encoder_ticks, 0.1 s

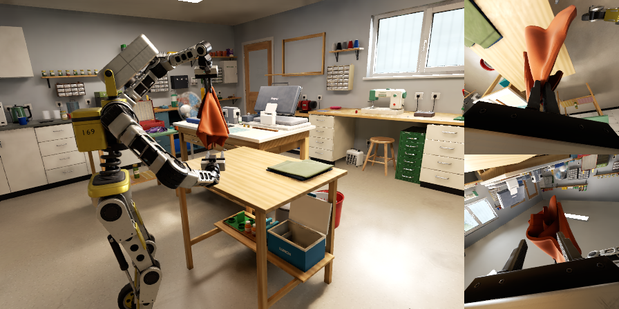R joints 39 44 -76 90 28 41 23, 466 -45 186, 40 87 28, -91 42 0, 60. L joints 132 5 -110 58 114 -109 -70, 496 90 491, 14 31 -94, -91 42 0, 7. Torso joints 468. Base. Camera 86 -1297 549, 34 90 -27, 93 -36 -5
2493,2546,1182,3070,2371,2515,2315,60,3555,2108,801,2710,3348,810,1249,7,468,0,0,2048

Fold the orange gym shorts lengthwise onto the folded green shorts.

2497,2546,1181,3068,2370,2516,2319,60,3557,2114,807,2722,3343,815,1234,6,468,0,0,2048
